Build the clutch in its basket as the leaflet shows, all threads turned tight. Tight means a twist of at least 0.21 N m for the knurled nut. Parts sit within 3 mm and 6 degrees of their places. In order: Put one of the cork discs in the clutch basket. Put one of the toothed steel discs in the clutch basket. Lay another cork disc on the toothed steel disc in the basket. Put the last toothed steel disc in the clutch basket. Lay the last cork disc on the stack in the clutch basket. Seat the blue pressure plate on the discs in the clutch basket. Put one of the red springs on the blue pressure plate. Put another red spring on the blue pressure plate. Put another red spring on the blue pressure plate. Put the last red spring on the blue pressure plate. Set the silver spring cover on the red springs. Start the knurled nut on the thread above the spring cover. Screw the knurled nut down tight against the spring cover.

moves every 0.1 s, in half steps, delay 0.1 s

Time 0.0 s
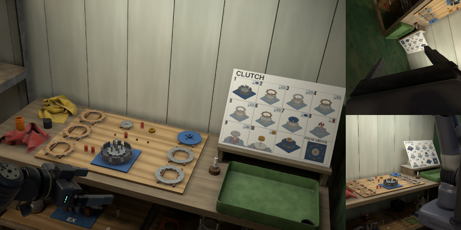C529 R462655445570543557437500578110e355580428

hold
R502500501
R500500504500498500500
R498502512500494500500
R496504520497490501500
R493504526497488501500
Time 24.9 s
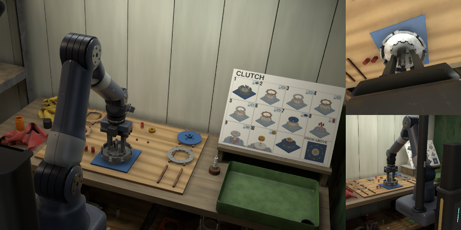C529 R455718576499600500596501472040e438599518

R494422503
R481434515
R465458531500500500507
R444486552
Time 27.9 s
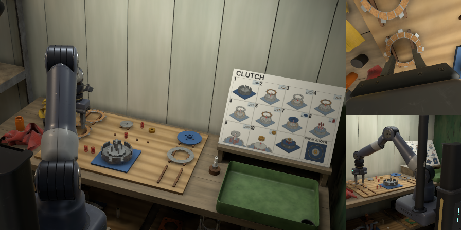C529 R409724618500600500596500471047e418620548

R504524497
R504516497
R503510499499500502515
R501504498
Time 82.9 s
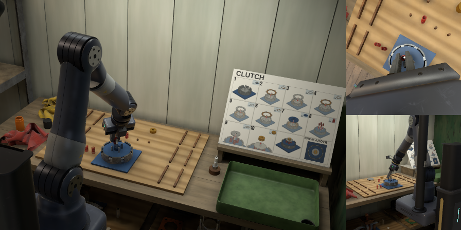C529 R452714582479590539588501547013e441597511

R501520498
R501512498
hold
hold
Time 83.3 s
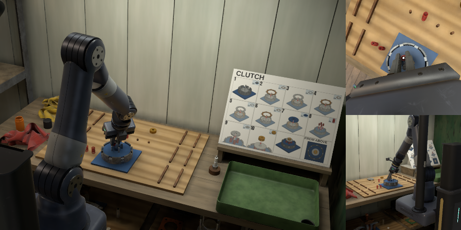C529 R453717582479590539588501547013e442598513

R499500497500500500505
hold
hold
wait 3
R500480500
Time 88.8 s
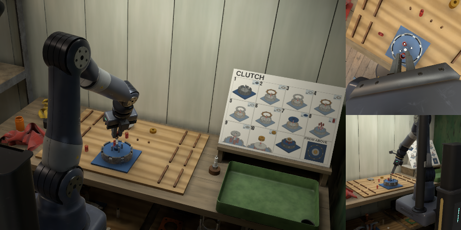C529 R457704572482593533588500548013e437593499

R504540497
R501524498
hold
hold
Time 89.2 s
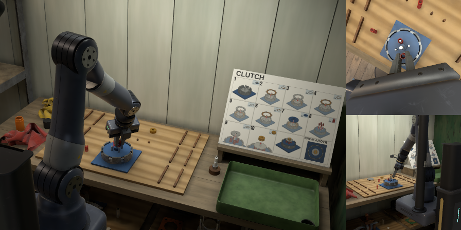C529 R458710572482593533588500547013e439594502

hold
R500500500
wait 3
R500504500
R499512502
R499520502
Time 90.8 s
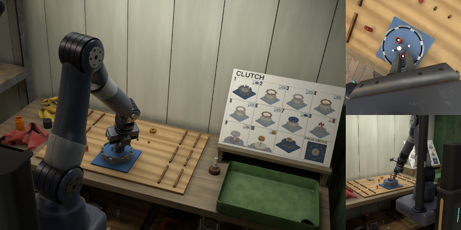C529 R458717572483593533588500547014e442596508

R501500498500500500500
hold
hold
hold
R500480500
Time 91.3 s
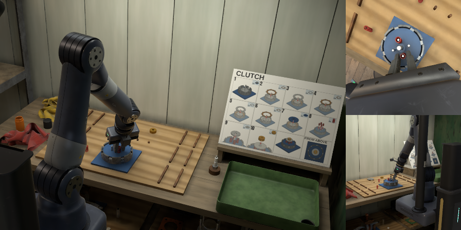C529 R458717572483593533588500547018e442596508

R499458502
R499440506
R500434512500502500500
R501448528502514501500
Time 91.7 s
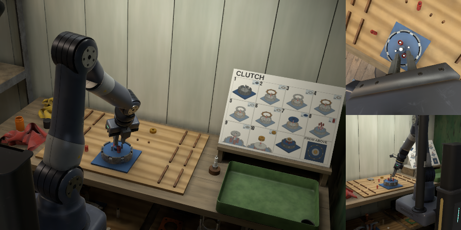C529 R458706574483593533589500546018e438593500

R503470545502528501500
R504490559502536501500
R505500566504538502509
R505508566504538502500
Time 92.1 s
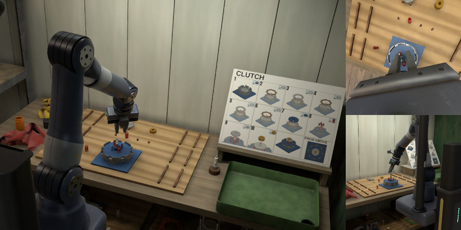C529 R459702586491592538597500523020e437594504

R504512564502536501500
R504516564502536501500
R505520562504538500500
R505522557504538500500
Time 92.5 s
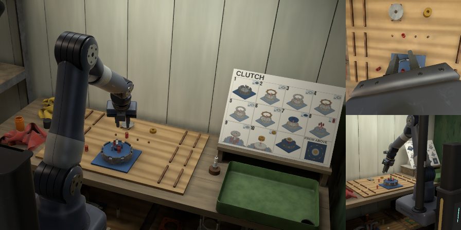C529 R460706599502592540600500496027e438598515

R505522553504536502500
R505530546502530501500
R502540538502520501500
R501542528502512501500
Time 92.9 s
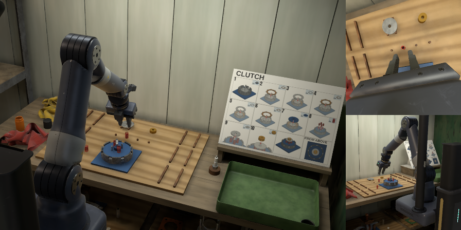C529 R460713610510591539597500475027e439603526

R502538517500508500500
R502522508
R499508502502502501500
R499498497
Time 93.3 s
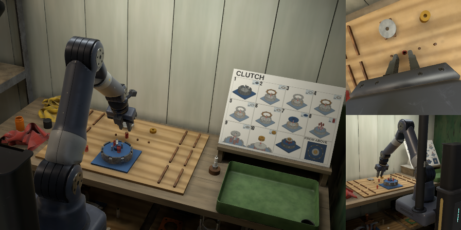C529 R460719613512591539596500471027e439606531

hold
hold
hold
R506506506
R509516512499500497500
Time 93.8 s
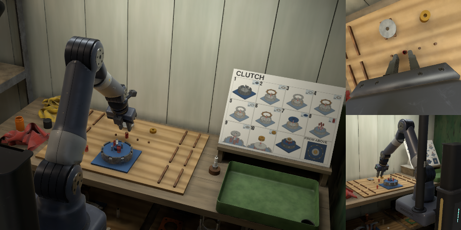C529 R461719613512591540596501471027e440606531

R508524514
R506524510
R503524504
R501522498
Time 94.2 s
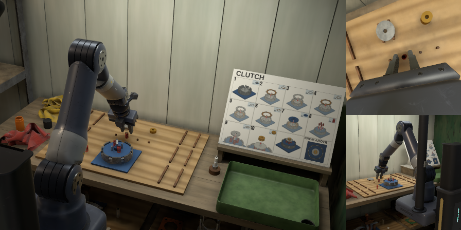C529 R462724616513591539596499471027e441610536

R499518497
R501510498
R501504498
hold
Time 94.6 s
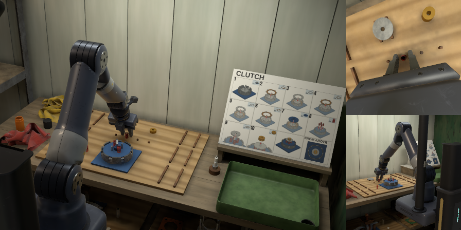C529 R462727615513591539596499471027e441611537

R501498498500498500483
hold
hold
hold
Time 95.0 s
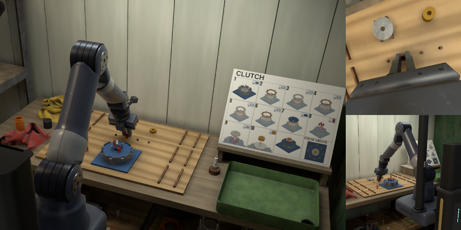C529 R462727616512591539596499471014e441611537

hold
hold
R501480498
R502458496
R500430491
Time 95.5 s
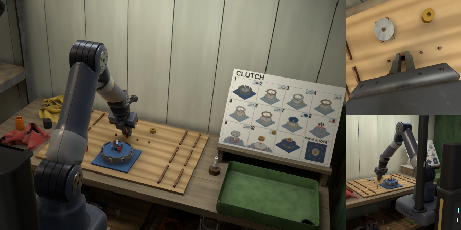C529 R462723615512591539596499471014e441609535

R499416486500502500500
R499426477500510500500
R499450468500518500500
R499466463500526500500
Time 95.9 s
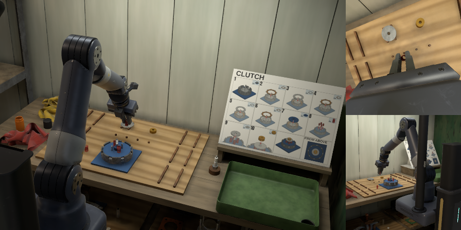C529 R462708611515591538594499465014e438602524

R500472459500532500500
R499478452500536500500
R498480444500538500500
R499482443500538500500
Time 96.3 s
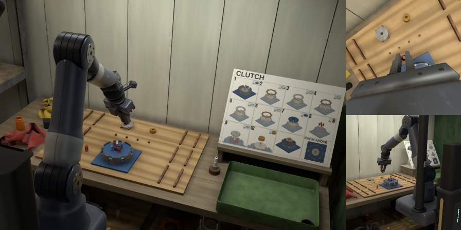C529 R462703601525591533581499442014e434598516

R499484443499536502500
R499488443499536502500
R499492443500536500500
R498496444500534500500
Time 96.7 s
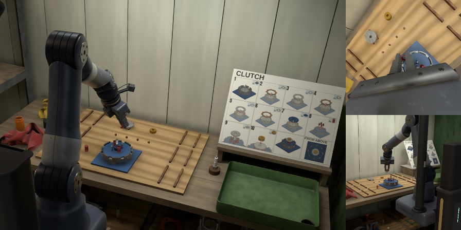C529 R462701589533591525563499422014e432595508

R499504447500534500500
R500520459500524500500
R500536475500514500500
R500542488
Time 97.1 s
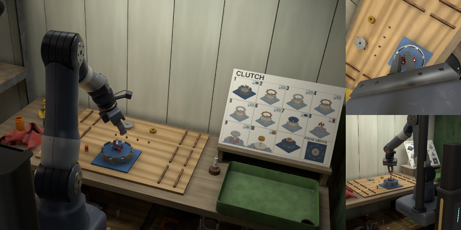C529 R462706580537591519547499412014e431595507

R499538497
R498522499
hold
R501498498
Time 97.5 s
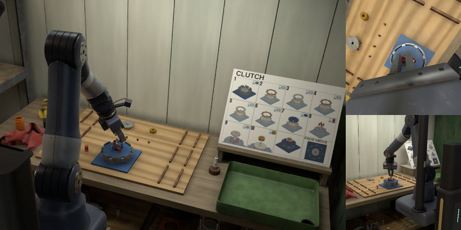C529 R461710580537591519547499412014e431596510

hold
hold
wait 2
R504506497
R506512497
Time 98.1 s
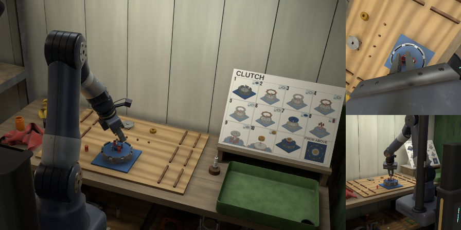C529 R462710579537591519547499412014e432596511

R504520497
R501524498
R501526498
R501520498
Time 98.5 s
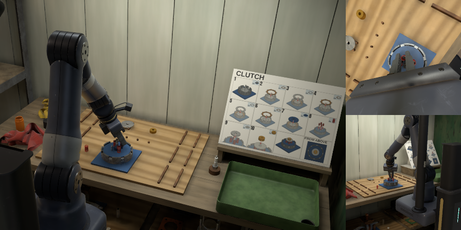C529 R462715579537591519547499412014e432597514

R501512498
hold
R501500498499500502500
hold
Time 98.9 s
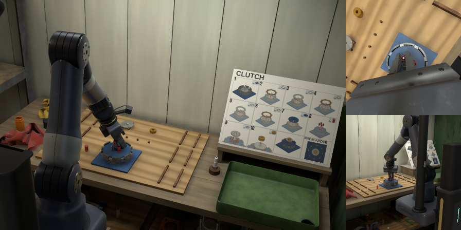C529 R462717579537591519547499412014e432598515

hold
R500500500500500500510
R500500500500500500505
hold
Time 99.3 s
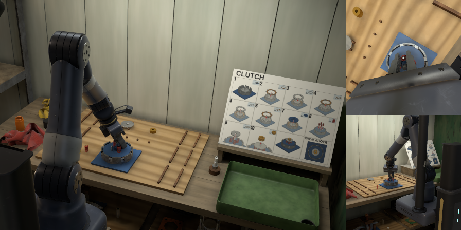C529 R462717579537591519547499412024e433598516

hold
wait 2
R501480498
R501460498
R494442499
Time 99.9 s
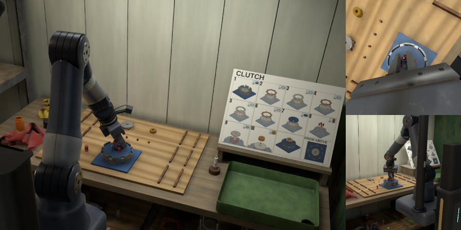C529 R462714579537591519547499412019e432596512

R484434500
R460448503500494500500
R434476508499490502509
R410500510498486504500
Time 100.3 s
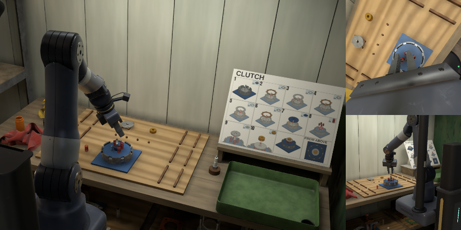C529 R456703580536591520550499413019e429594504

R395516513498484504500
R393528512498484504500
R398538513500484504500
R420548509500486504500
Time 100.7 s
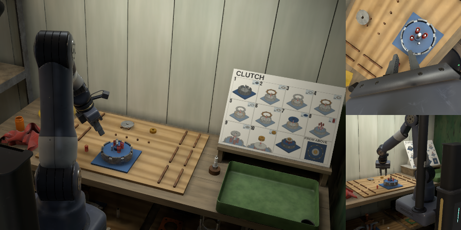C529 R431708583531592523560499420028e423595509

R443552505498490504500
R464550503
R480542503501498503500
R494524499
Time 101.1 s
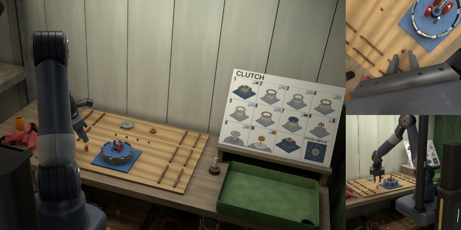C529 R422718584529593524564500423028e418599518

R499508497
hold
hold
hold
R509506505
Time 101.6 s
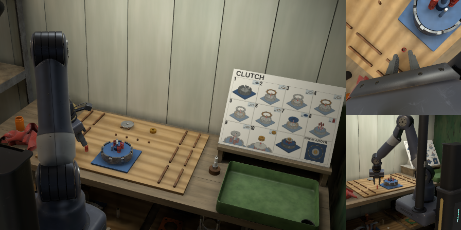C529 R422719584528593524564500423028e418599518

R516514509
R517520507
R511524504
R506524501
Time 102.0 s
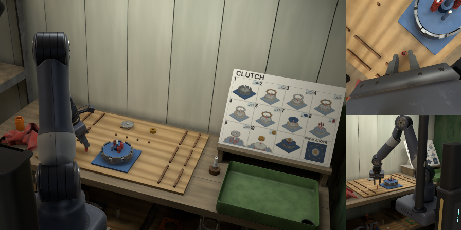C529 R425724585528593524564500423028e419601522

R503522499
R501516498
R501510498
R501506498
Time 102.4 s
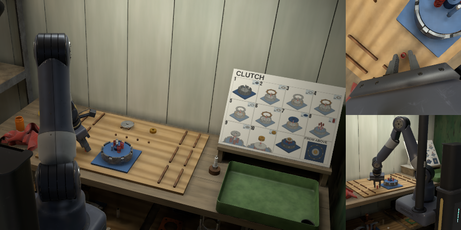C529 R425727585528593524564500423028e418603526

hold
hold
R500498500500498500483
hold
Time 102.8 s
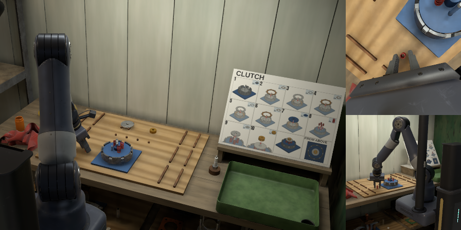C529 R425728586528593524565500424022e418603526

R503498499
hold
hold
hold
